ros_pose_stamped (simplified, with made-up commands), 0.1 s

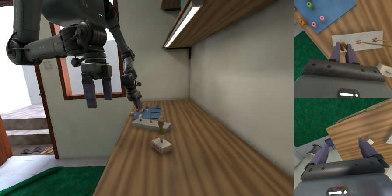R 239 -290 298, 0 0 -100, 0 100 0, 94. L 244 169 139, 22 31 -92, 82 -57 0, 21. Base. Camera 488 -696 394, -20 96 -21, 98 20 -6
right_pose: {position: {x: 0.2394, y: -0.2900, z: 0.2981}, orientation: {x: -0.001, y: 1.000, z: 0.000, w: 0.001}}
right_gripper: {position: 0.0940}
left_pose: {position: {x: 0.2440, y: 0.1693, z: 0.1392}, orientation: {x: -0.870, y: -0.453, z: -0.172, w: 0.089}}
left_gripper: {position: 0.0211}
base: {forward: 0.0000, left: 0.0000, turn_left: 0.000}

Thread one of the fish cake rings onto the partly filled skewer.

right_pose: {position: {x: 0.2393, y: -0.2899, z: 0.2981}, orientation: {x: -0.001, y: 1.000, z: 0.000, w: 0.001}}
left_pose: {position: {x: 0.2438, y: 0.1689, z: 0.1131}, orientation: {x: -0.870, y: -0.453, z: -0.171, w: 0.087}}
left_gripper: {position: 0.0195}
